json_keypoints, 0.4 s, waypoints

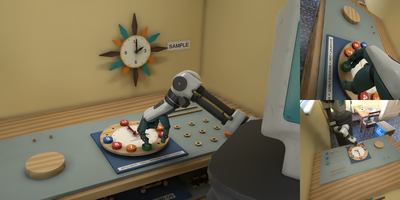R 464 -213 77, 0 0 -100, 84 54 0, 38, tips 15 20 124, 24 74 125, 6 74 125, -10 40 66, -22 39 59. Base. Camera -48 577 590, 52 -77 -37, -83 -56 0
{"arm": {"points": [464.2, -212.8, 197.3, 439.7, -228.5, 77.3, 489.0, -197.2, 77.3], "thumb": [14.8, 20.3, 124.3], "index": [23.9, 73.5, 125.3], "middle": [6.2, 73.8, 125.1], "ring": [-9.8, 40.1, 65.9], "little": [-21.6, 39.2, 59.5]}, "base": [0.0, 0.0, 0.000]}

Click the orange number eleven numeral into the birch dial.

{"arm": {"points": [435.8, -264.2, 200.4, 403.6, -270.6, 80.4, 467.6, -257.4, 80.3], "thumb": [14.8, 16.3, 124.3], "index": [23.8, 76.6, 125.3], "middle": [6.2, 76.8, 125.1], "ring": [-9.8, 40.1, 66.0], "little": [-21.4, 39.3, 59.5]}, "base": [-0.2, 0.0, 0.000]}
